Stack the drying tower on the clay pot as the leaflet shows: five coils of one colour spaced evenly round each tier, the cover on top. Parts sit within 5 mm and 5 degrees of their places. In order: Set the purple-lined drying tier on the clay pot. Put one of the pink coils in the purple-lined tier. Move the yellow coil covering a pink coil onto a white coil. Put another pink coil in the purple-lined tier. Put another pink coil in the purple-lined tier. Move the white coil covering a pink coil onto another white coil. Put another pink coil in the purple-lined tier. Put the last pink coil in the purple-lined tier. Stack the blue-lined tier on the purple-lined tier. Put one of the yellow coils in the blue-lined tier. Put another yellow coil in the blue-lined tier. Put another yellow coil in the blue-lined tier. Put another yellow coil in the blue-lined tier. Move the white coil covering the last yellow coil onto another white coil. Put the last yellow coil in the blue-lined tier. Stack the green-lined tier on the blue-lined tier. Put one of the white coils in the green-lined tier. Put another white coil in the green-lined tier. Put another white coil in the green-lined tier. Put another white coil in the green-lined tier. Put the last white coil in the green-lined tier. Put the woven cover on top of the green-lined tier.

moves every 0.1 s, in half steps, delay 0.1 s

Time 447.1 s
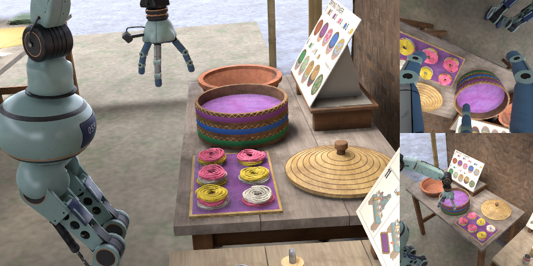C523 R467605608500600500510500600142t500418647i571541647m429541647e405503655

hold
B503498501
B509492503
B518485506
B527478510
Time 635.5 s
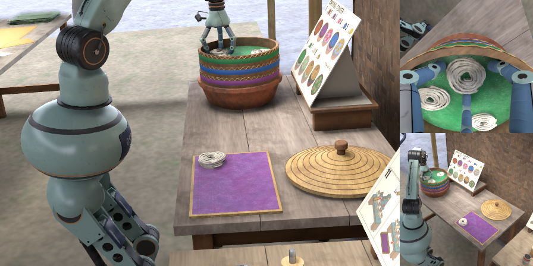C523 R507626747500600500591500541082t500451646i543525647m458525647e457525687

R500498500
R500486500
R500470500t500499500
R499452499
R499444493500498500500t500497500i503501500m497501500
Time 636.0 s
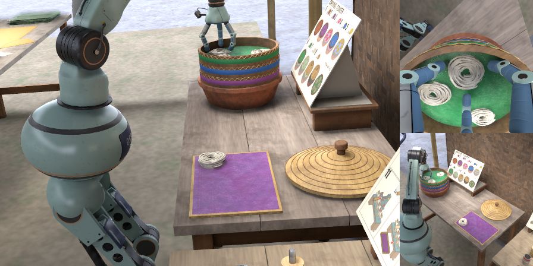C523 R507622747500600500591500541083t500451646i543525647m458525647e456524686

R497450475500496500500
R494462452500492500500i502501500
R492472426500490500500
R490478405499490501500
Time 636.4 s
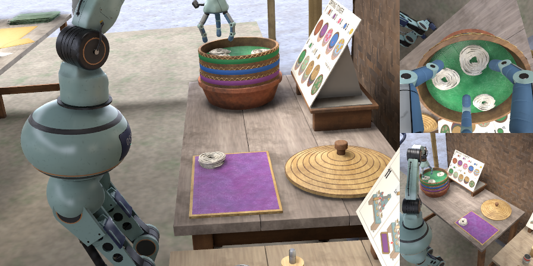C523 R507612740501600501589499545088t500448646i545526647m455526647e453518680

R489486395499490501500
R489494393499490501500
R487500391499490501500
R487506391499490501500
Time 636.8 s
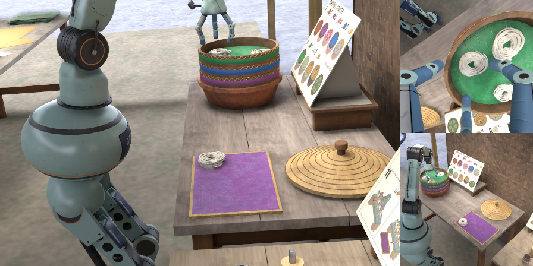C523 R504609717500600501586500551088t500448646i545526647m455526647e447509666

R489514393499490499500
R489518393499490499500
R490522397499490501500
R490528394499490501500
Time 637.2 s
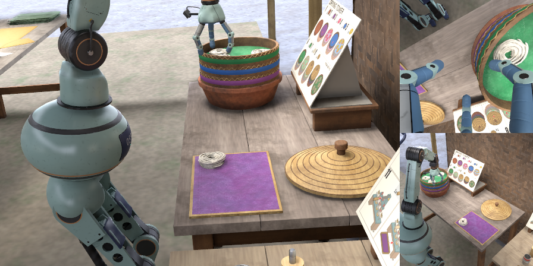C523 R502612693500600501582499558088t500448646i545526647m455526647e440503655

R490534397497490500500
R492538398497492500500
R492540401497492500500
R492542404497492500500
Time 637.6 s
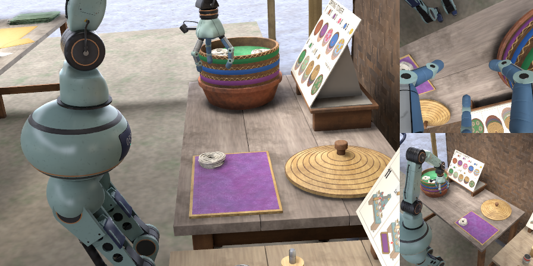C523 R500620671500600501577500563088t500448646i545526647m455526647e437501648

R492546401499492499500
R492548401499492499500
R492548401499492501500
R493550402499494501500
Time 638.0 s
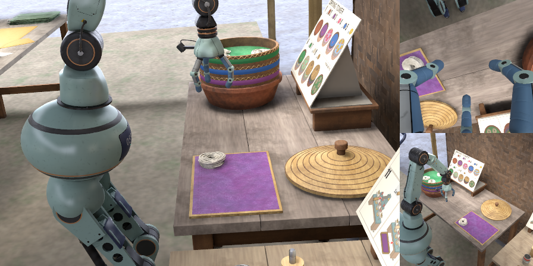C523 R499630649500600501573499568088t500448646i545526647m455526647e440502643

R494552404497494500500
R493552402497494500500
R493550405499494499500
R493552405499494499500
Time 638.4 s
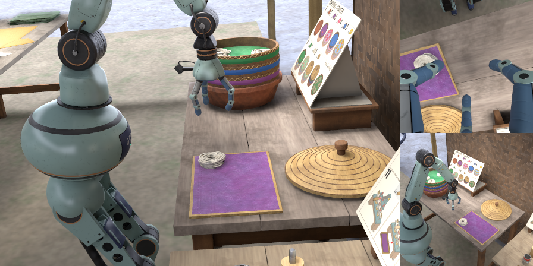C523 R497641628500600501570500572088t500448646i545526647m455526647e447505637

R493552405497496500500
R494550409497496500500
R494546418
R496538431
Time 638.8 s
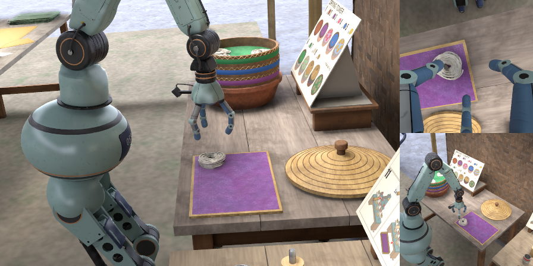C523 R495652608500600501567500574088t500448646i545526647m455526647e456511626

R497528452
R499518467
R500510483
hold
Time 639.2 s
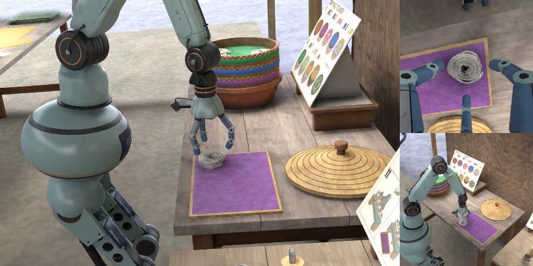C523 R495657598500600500567500574088t500448646i545526647m455526647e461516619

hold
hold
R501514501
R501530501
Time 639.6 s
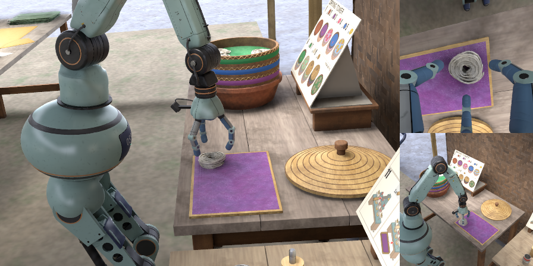C523 R495658598500600500567500574088t500448646i545526647m455526647e461517618

R503536500
R501532499t500504500i496498500m504498500
R500522500t500510500i488493499m512493499
R500512500t500503500i497498500m503498500
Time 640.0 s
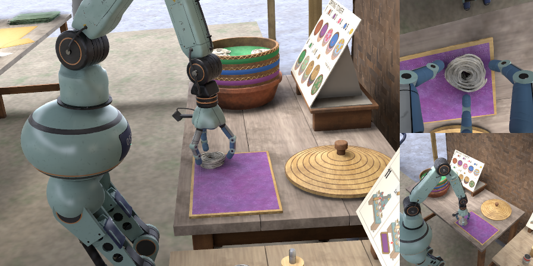C523 R495665598500600500567500574084t500450646i543525647m457525647e466521616

R500506500t500511499i487492498m513492498
Rt500499500i502501500m498501500
hold
Rt500505500i494497500m505496500
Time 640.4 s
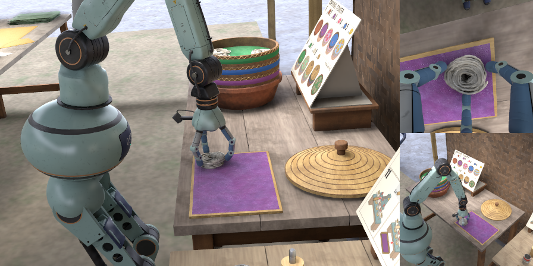C523 R495666598500600500567500574078t500453646i541523646m459524646e467522616

Rt500519497i477487495m523487495
Rt500532491i462478485m538478485
Rt500536487i458475479m543475479
Rt500530490i464479484m537478484
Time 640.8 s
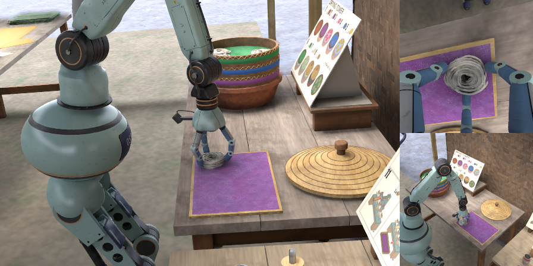C523 R495666598500600500567500574072t500456646i538522646m462522646e467522616

Rt500522494i471483490m529483490
R500498500t500514497i479488494m520488494
R500484500t500507500i488493498m511493498
R500468503t500503500i494496499m506497499
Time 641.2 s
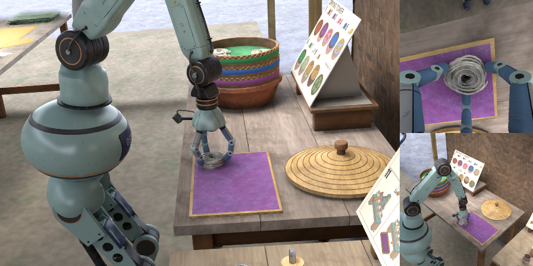C523 R495665598500600500567500574072t500456646i538522646m462522646e467522616

R503452514t500505500i492496499m507497499
R508440528t500510499i488494498m511495498
R516432549t500515497i481490496m518490496
R521432569t500516497i480489495m520489495
